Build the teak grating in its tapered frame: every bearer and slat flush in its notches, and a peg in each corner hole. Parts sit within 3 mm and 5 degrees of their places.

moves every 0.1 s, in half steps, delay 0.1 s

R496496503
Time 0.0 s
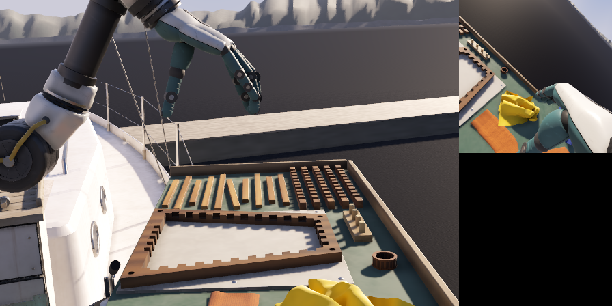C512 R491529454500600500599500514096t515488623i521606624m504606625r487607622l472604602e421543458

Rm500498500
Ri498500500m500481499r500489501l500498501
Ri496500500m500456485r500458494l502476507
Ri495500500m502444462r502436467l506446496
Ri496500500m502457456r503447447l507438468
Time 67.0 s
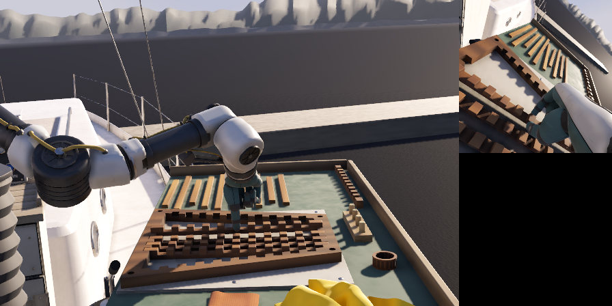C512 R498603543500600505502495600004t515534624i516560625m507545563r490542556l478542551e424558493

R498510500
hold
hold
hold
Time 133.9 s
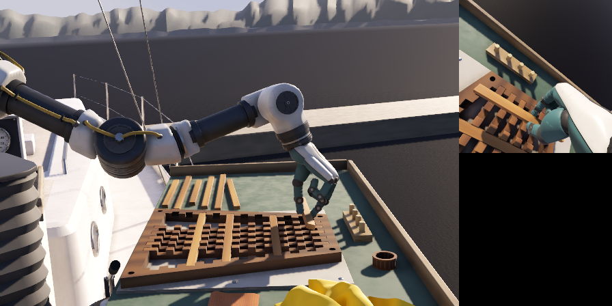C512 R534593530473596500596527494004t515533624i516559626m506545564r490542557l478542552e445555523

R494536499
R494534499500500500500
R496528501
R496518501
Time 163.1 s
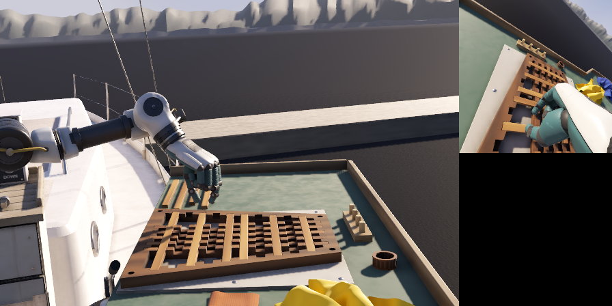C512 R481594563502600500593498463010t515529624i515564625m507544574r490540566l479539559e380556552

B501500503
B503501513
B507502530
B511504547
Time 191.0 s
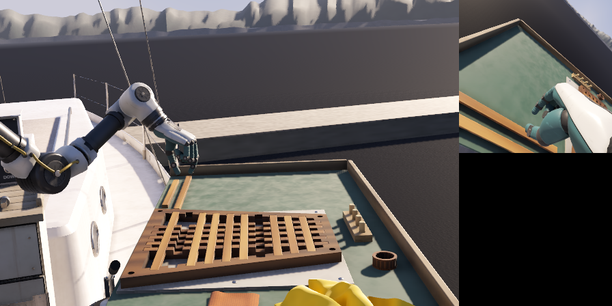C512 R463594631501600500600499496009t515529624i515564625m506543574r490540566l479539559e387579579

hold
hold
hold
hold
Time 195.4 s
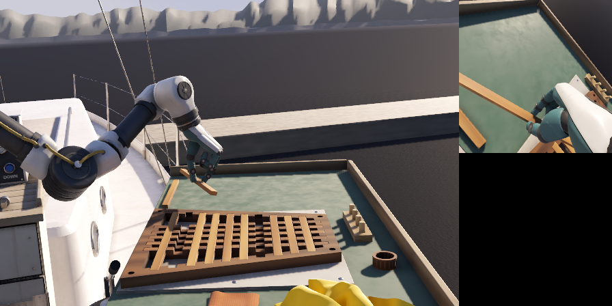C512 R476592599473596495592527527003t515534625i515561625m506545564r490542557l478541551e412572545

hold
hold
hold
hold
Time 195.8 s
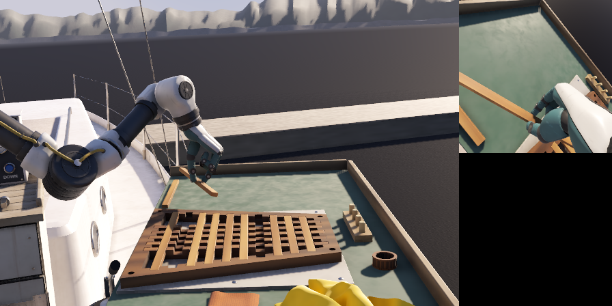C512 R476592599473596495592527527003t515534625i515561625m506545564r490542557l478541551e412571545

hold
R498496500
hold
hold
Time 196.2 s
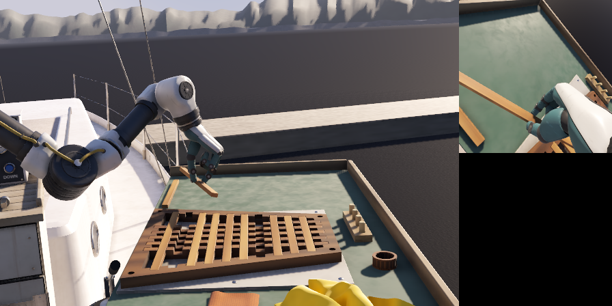C512 R476592599473596495592527527003t515534625i515561625m506545564r490542557l478541551e412571545

R498496498t502509498r500501499 B499500496
B495500483
B490501466
B484501449
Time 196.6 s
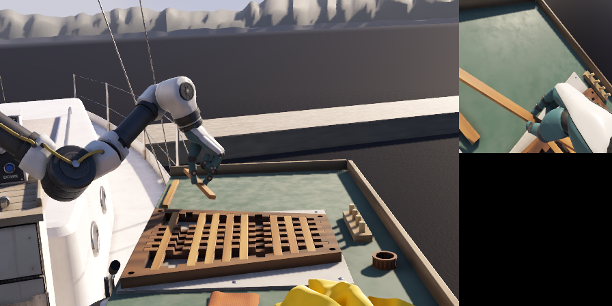C512 R477593590473596496594528522003t516534625i515561625m506545564r490543556l478541551e410571538

B481502437
B479502432
B479502432
B481501439
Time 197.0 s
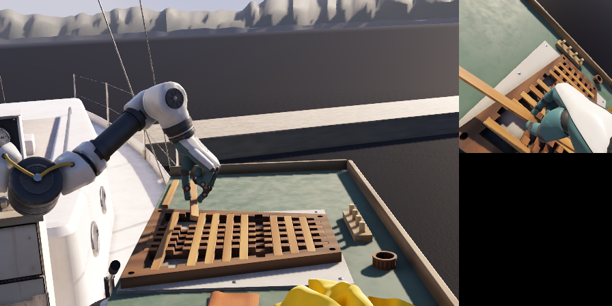C512 R474592551473596501596527504003t516534625i515561625m506545564r490543556l478541551e399571513

B485501451
B490501467
hold
hold
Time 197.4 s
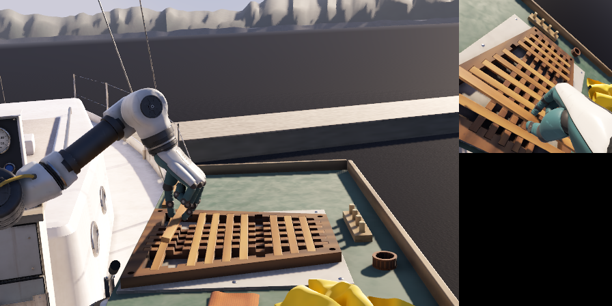C512 R469592530473596504596527495003t516534625i515561625m506545564r490543556l478541551e391571501

hold
hold
hold
hold
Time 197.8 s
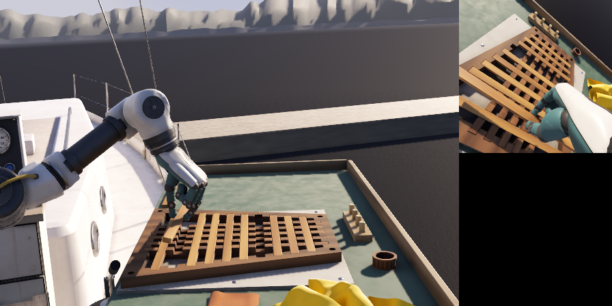C512 R470592532473596504596527495003t516534625i515561625m506545564r490543556l478541551e391571501

hold
hold
hold
R498510500500498500500
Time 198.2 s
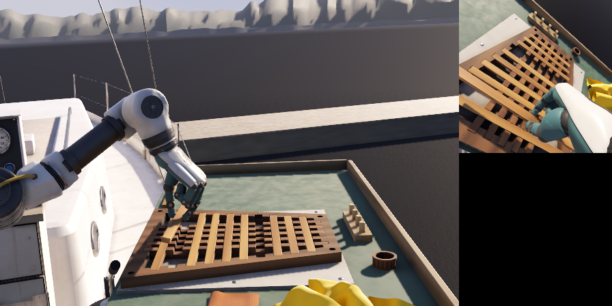C512 R470592531473596504596527495003t516534625i515561625m506545564r490543556l478541551e391571501

R498522500502496502500
R496534499502494502500
R496530499502494502500
R496518499
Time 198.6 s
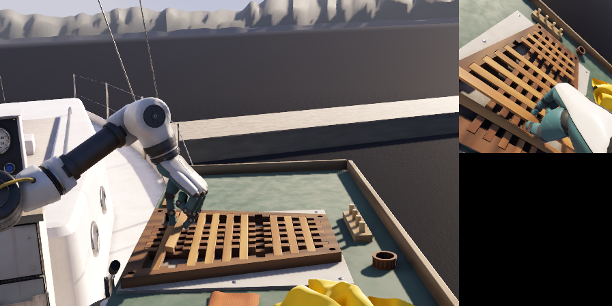C512 R470598531472596504596528498003t516534625i515561625m506545564r490543556l478541551e390573500

R496504501502498500500t500509497
R496498501
hold
hold
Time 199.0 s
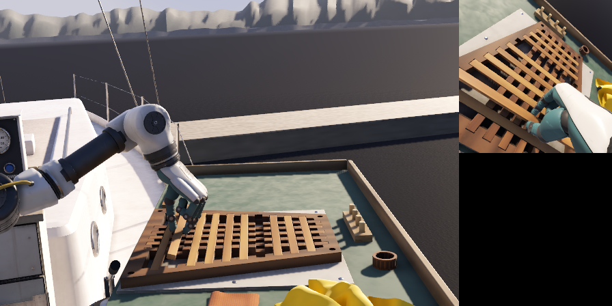C512 R470599531472596505596528499003t515534625i515561625m506545564r490543556l478541551e389573499

R498500500
R498504500500500502500
R498510500
R498510500
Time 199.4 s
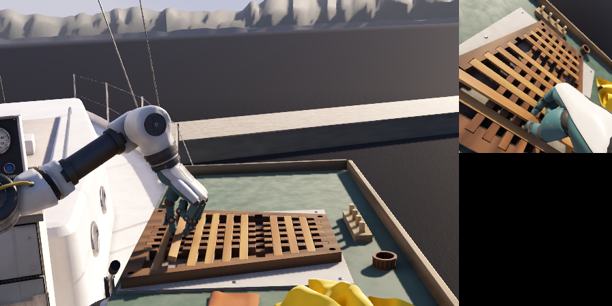C512 R470601531471595505596529499003t515534625i515561625m506545564r490543556l478541551e389573500

R497508505
R497502507
R497502505502500500500
R498502500504500499500
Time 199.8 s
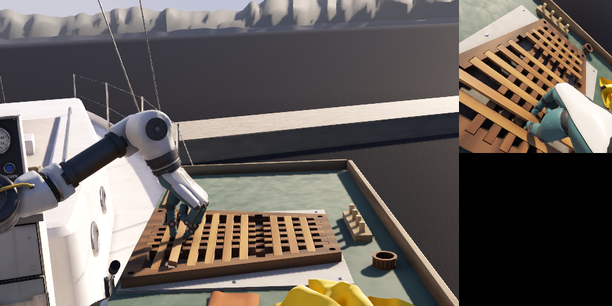C512 R470602532471595505596529499003t515534625i515561625m506545564r490543556l478541551e389574500

R500504498
R502500498502502498500
R500498498500502492500
R498498500501502484500
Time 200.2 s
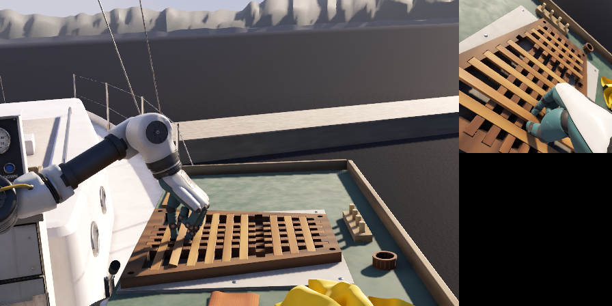C512 R470603532472596507596528499003t515534625i515561625m506545564r490543556l478541551e388574499

R494498499500500471500
R490500500499500464500
R488502500499500465500
R490502502500500471500
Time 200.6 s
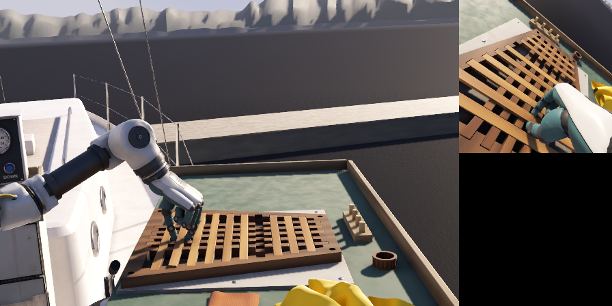C512 R470604531492600506600508499004t515533625i516560625m506545564r490543556l478541551e381578491

R492502502
R496500501499500496500
hold
hold
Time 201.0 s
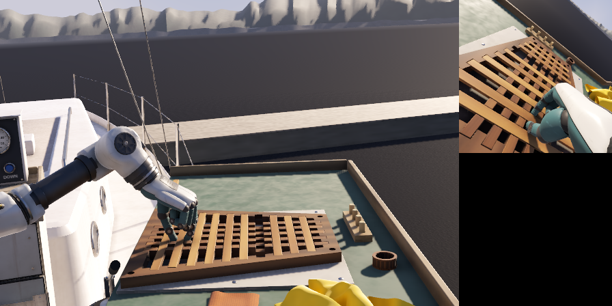C512 R470605531499600506600501499004t516534625i516560625m506545564r490543556l478541551e378579489

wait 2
R496498501t500507498i501494498
Rt500502499i500498499
Rt500499500i500501500
Rt500496500i500503500
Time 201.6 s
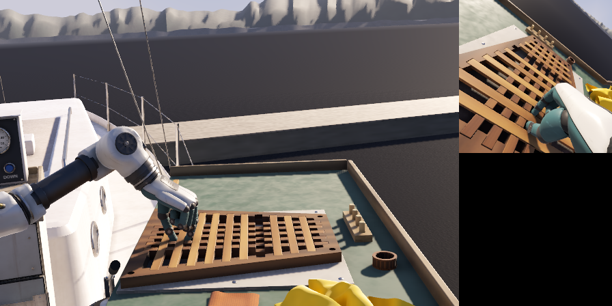C512 R469605531498600506600502499005t516533625i515561625m506545564r490543556l478541551e378579489

R498496500t500496500i500504500
R498492500
R498478500i499501500
R497462505t499497500
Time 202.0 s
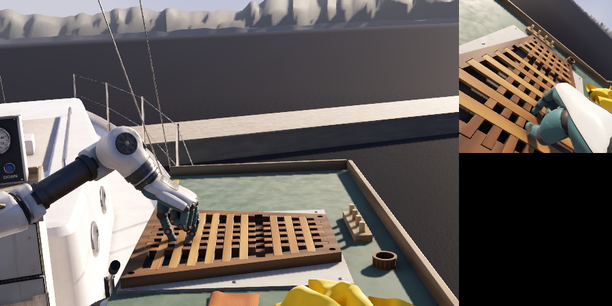C512 R469604531498600506600502499009t516531624i515565625m506545564r490543556l478541551e379579489

R493446518500508500500t499497500m500500502r500499501l500499501
R489440537498516498500t499499500m500498504r500499504l500499504
R482456563496528499500m500499503l500499503
R476478582493536497500t500501500m500498505r500499507l501499506
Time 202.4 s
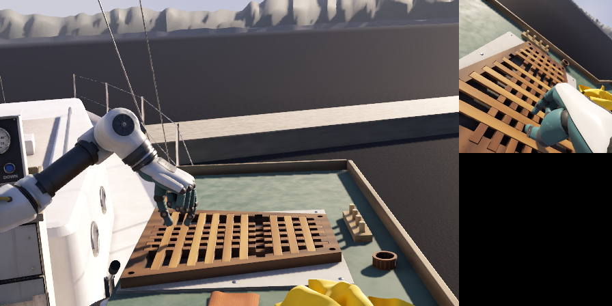C512 R468595537500600505599501489010t515528624i515565625m506543567r490541559l478540554e381581500

R470494594492542500500m500498504l501499504
R468498594492542500500m500498504r500499505l501499504
R469498580494536499500m500500502r500500502
R475498560496528499500m500501502
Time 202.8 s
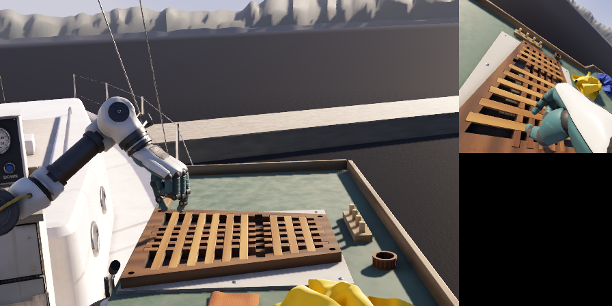C512 R463594554501600501593499463009t515529624i515565626m506541571r490540565l479539559e377585530

R484498532496516501500r500500501l500500501
Rm500501502
hold
hold
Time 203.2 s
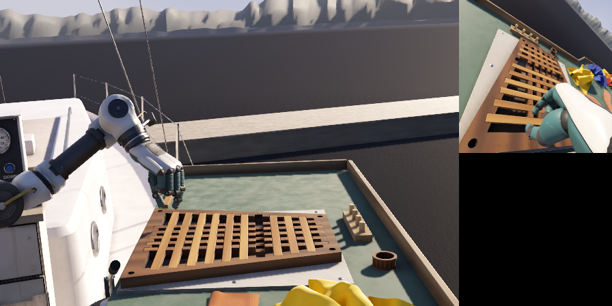C512 R461594558500600499590499457009t515529624i515565625m506542573r490540566l479539560e375584537

Rm500501501
Rm500501501 B501500504
B504500515
Rm500501501 B508500531
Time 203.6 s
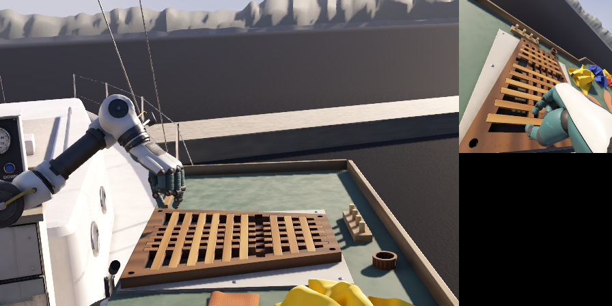C512 R461594561501600499591499458010t515529624i515565625m507543574r490540566l479539560e376584539

B512499548
R501498504 B515499560
B517500569
B518500573
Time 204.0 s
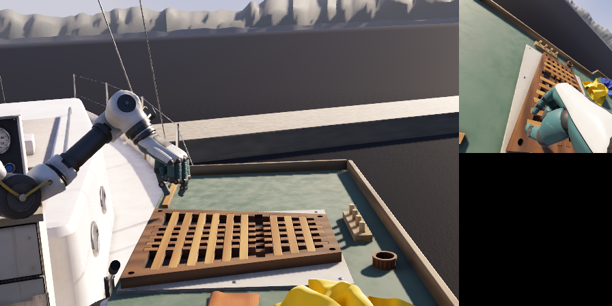C512 R462594590501600500596499474010t515529624i515565625m507544574r490540566l479539560e381584555

B517500571
B515500564
B513500555
B510500541
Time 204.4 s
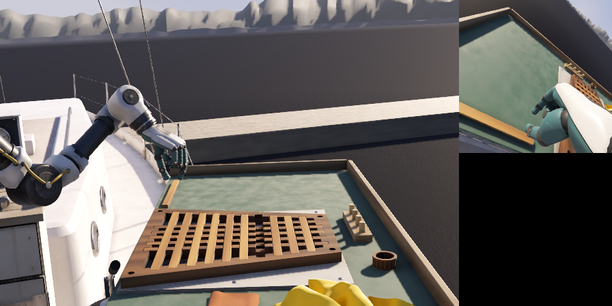C512 R456594625501600499600499492010t515529624i515564625m507544574r490540566l479539560e384584574

B506500525
hold
hold
hold
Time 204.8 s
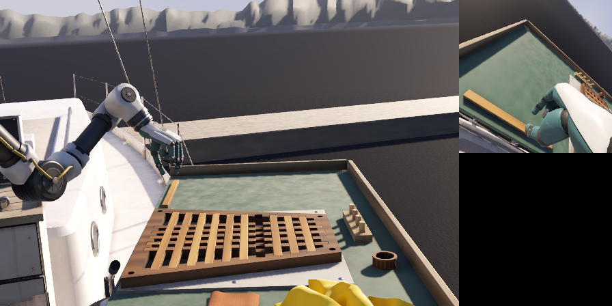C512 R454594632501600499600499497010t515529624i515564625m507544574r490540566l479539560e384584578

hold
hold
hold
hold
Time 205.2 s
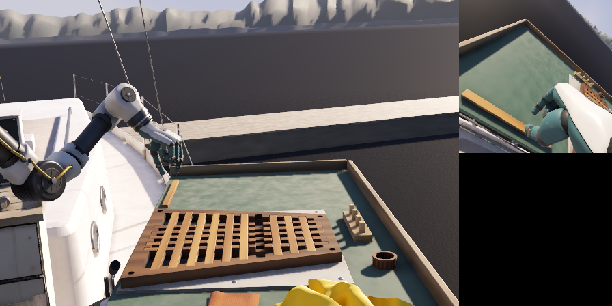C512 R454594632501600499600499497010t515529624i515564625m507544574r490540566l479539560e384584579

hold
hold
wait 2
R496514499
R494534499
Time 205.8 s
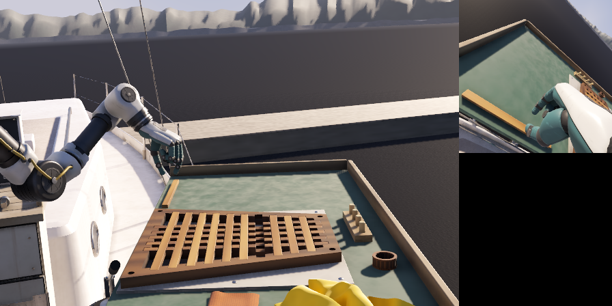C512 R454594632501600500600499497010t515529624i515564625m507544574r490540566l479539560e384584578

R494556499
R494560499502498498500
R496550499
R496534499
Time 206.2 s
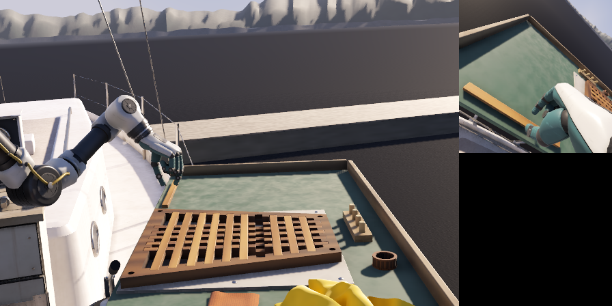C512 R453605632501600500600499497010t515529624i515564625m507544574r490540566l479539560e381587574

R498516498
R498510498
R498502500
hold
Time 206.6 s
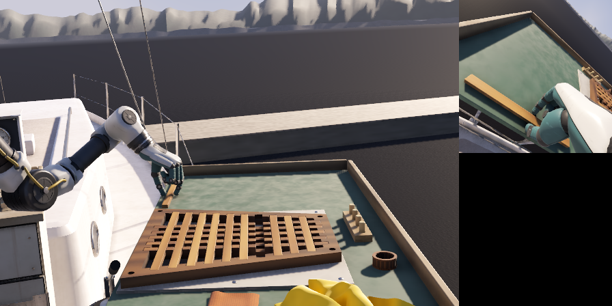C512 R453609632502600500600498497010t515529624i515564625m507544574r490540566l479539560e380588574

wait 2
Rt500505500i501495500
hold
Ri501495500
Rt500506500i500494500
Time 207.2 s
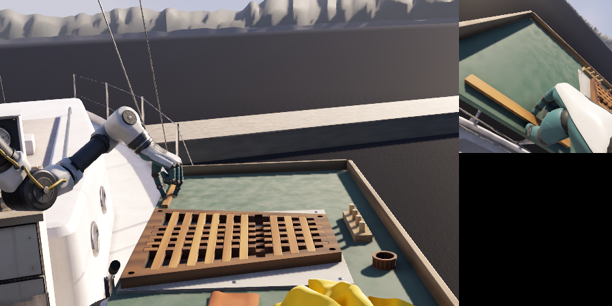C512 R453609632501600500600499498006t515531625i516561626m507544574r490540566l479539560e380588574

Rt501503499i500498499
Rt501507498i501494498m500500498r500500498l500500499
R498500498t501510497i501492497m500500497r500500497l501500497
Ri501493498
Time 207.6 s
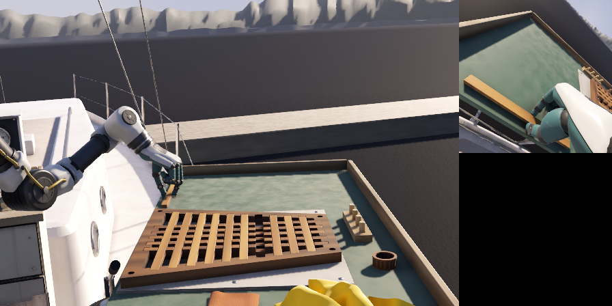C512 R453609632501600500600499498005t515531625i516559625m507544573r490540565l478539559e380588574

Ri501493498m500500497r500500497
Rm500500497r500500497l501500497
Rm500500497
Rm500500497r500500497
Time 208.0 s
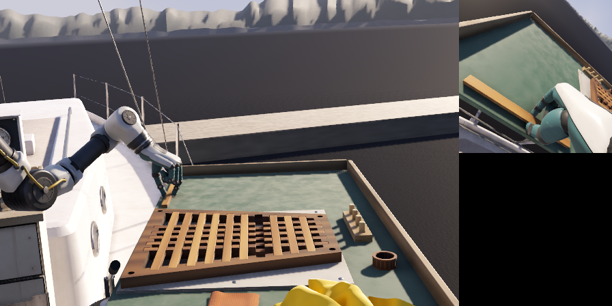C512 R453609632501600500600499498004t515532625i516559625m507544570r490540562l479539556e380588574

Rm500500497r500500497l500500498
hold
Rm500500497r500501498l500501498
hold
hold
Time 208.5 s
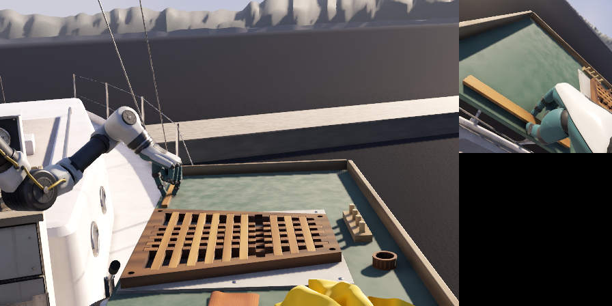C512 R453609632501600500600499497004t515532625i516559625m507544565r490541558l479540552e380588574

R498482498m500501498r499501499l500501499
R500464498
R502430498500500500500
R510412490500498502500r500501499l500501500
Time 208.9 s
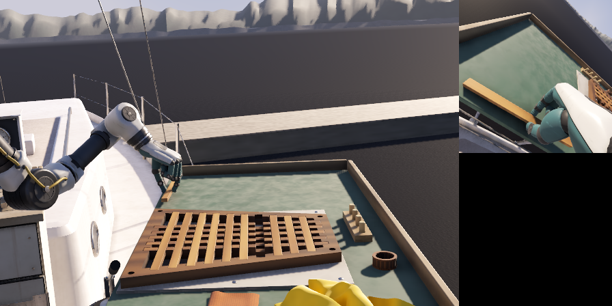C512 R454604632501600500600499497005t515533625i516559625m507545563r490542557l478541552e381587575

R536420466500488510500
R567448440499478516500
R591474423498470523500
R598488417497468525500
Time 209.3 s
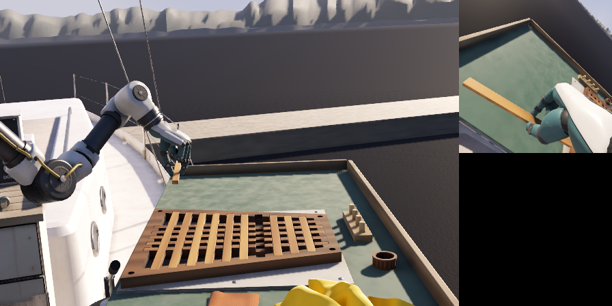C512 R464593623492600499599508509005t515533625i516559626m507545563r490542557l478542552e398581567

R596494418497468525500
R589494423496470523500
R573494436498474519500
R556494452496480513500
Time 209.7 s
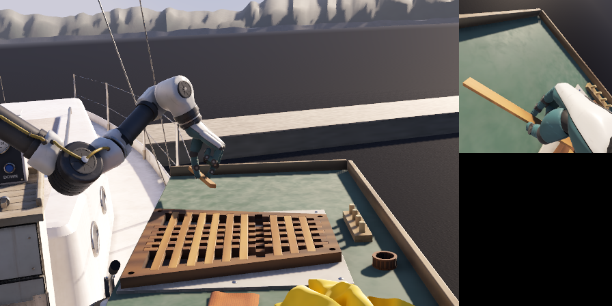C512 R482592608477597493593524529005t515533625i516559626m507545563r490542557l478542552e415569552

R529496474499488506500
R510496490
R498496498500500500500
hold
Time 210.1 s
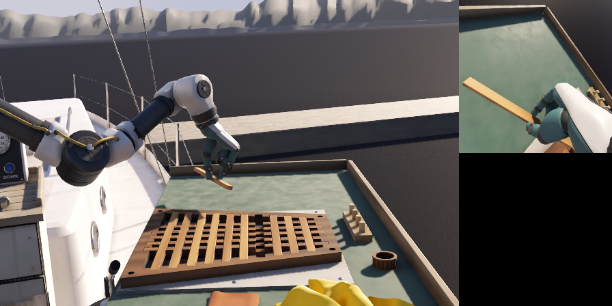C512 R486592604474596492590527533005t515533625i516559626m507545563r490542557l478542552e418565551

hold
hold
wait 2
R496496501
hold
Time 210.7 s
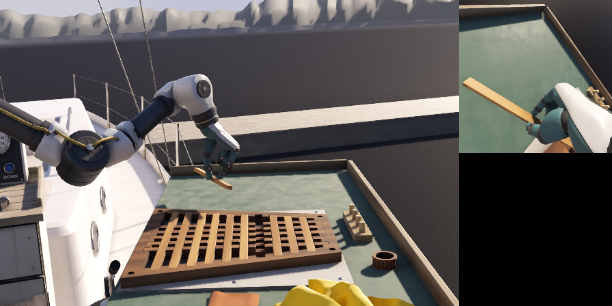C512 R486592604474596491590527533005t515533625i516559626m507545563r490542557l478542552e418566551

hold
hold
B500500499
B502498491
B505494477
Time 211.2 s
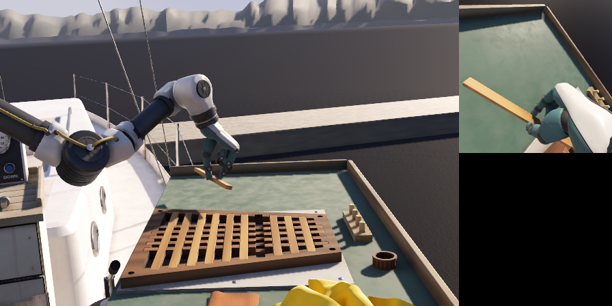C512 R486592603474596491591527532005t515533625i516559626m507545563r490542557l478542552e418566550

B508488460
B511484446
B513481436
B515480429
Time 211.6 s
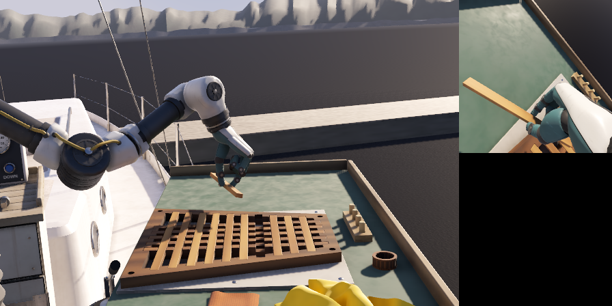C512 R498592578473596495594527519005t515533625i516559626m507545563r490542557l478542552e423565536

B514480428
B513481431
B512483440
B510486452
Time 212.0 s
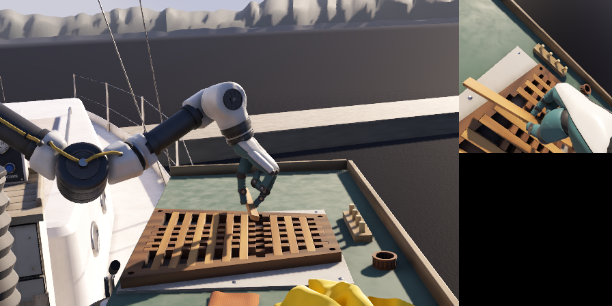C512 R508592542473596501596527500005t515533625i516559626m507545563r490542557l478542552e425566515

B507491467
B503496484
hold
hold
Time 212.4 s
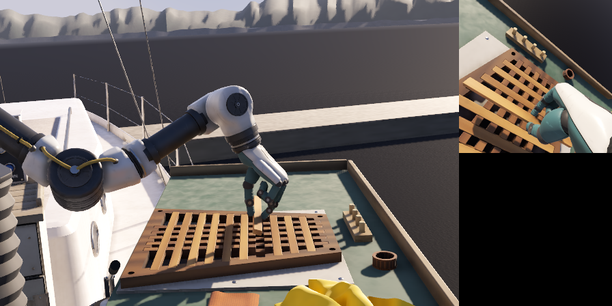C512 R509592530473596503596527494005t515533625i516559626m507545563r490542557l478542552e425566508

hold
hold
hold
R502514498
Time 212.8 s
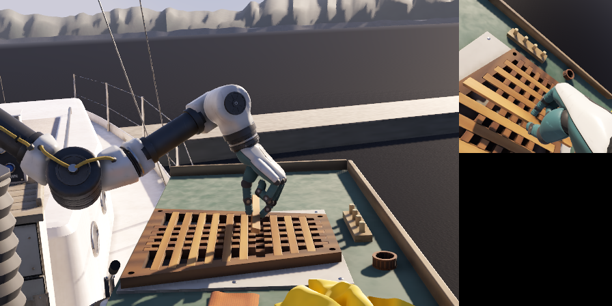C512 R509592530473596502596527494005t515533625i516559626m507545563r490542557l478542552e425566509

R502528500
R500540500502500502500
R500536500
R500528498
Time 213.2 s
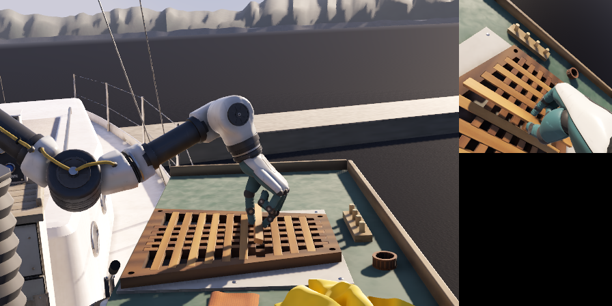C512 R510599530472596503596528494005t515533625i516559626m507545563r490542557l478542552e425567509

R498518498
R496508503
R497502507
R497502507504500499500
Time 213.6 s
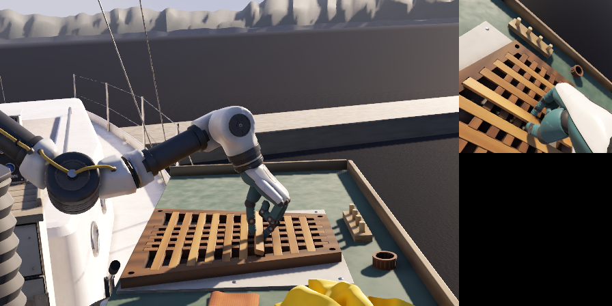C512 R510602530472596503596528494005t515533625i516559626m507545563r490542557l478542552e424568510

R498504502506500499500
R499504496
R501500496
R499498496500500492500
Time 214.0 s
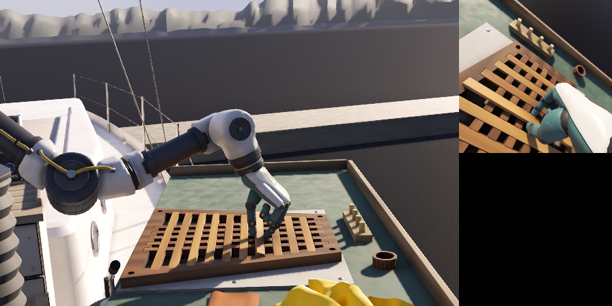C512 R511604530472596506596528495004t515533625i516559626m507545563r490542557l478542552e424568509

R498498498501498484500
R494498499498498472500
R492500500499500464500
R490500500499500464500
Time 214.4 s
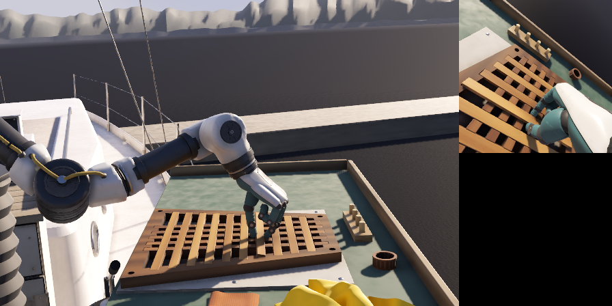C512 R510604530488599505599513496005t515532625i516558625m507545563r490542557l478542552e418572501

R490502500500500471500
hold
R496502501
hold
